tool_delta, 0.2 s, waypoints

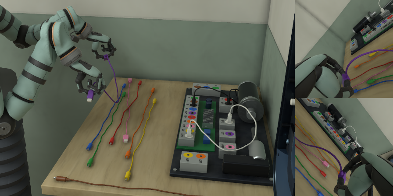R -161 487 1129, -3 100 -3, 99 2 -12, 5, tips 15 26 90, 15 50 92, 5 38 53. L -148 487 1481, 19 98 8, -94 20 -26, 5, tips 15 -26 91, 15 -50 92, 6 -37 53. Base. Camera 1484, 0 40 92, 100 -1 0

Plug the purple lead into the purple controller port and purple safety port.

R500499500500500500495t502519489i504483488m500500500 L499501500500500500495t502481490i504518488m500500500 B506499485
